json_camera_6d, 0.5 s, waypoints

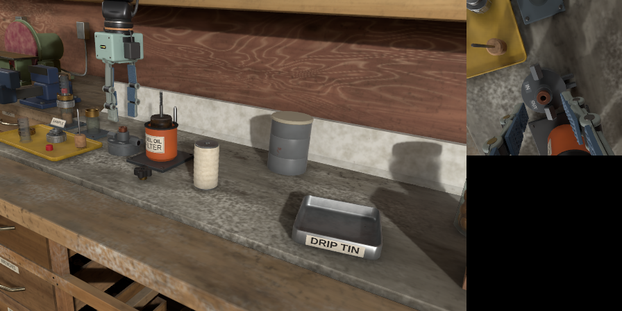R -271 -112 932, -6 94 35, 54 -27 80, 49. Base. Camera 342, 6 -94 -35
{"arm": {"position": [-0.271, -0.112, 0.932], "rotation": [-0.839, -0.233, 0.491, 0.541, -0.267, 0.798], "gripper": 0.049}, "base": [0.000, 0.000, 0.000]}

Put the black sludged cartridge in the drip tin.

{"arm": {"position": [-0.209, -0.190, 0.875], "rotation": [-0.638, -0.300, 0.709, 0.768, -0.184, 0.613], "gripper": 0.069}, "base": [0.000, 0.000, 0.000]}
